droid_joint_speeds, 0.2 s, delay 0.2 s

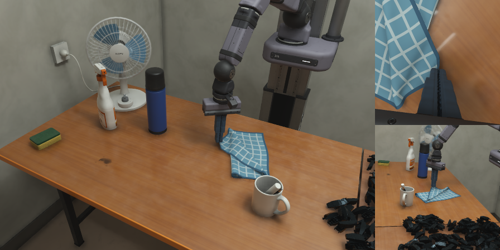R joints 15 56 92 0 32 -53, 503 -120 33, 1 0 -100, 61 -79 0, 2. Torso joints 842. Camera 1369 213 707, -73 -40 -56, -48 88 1

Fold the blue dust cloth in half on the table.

[0.00, -0.03, 0.04, 0.00, -0.02, 0.00, 0.97, 0.000]
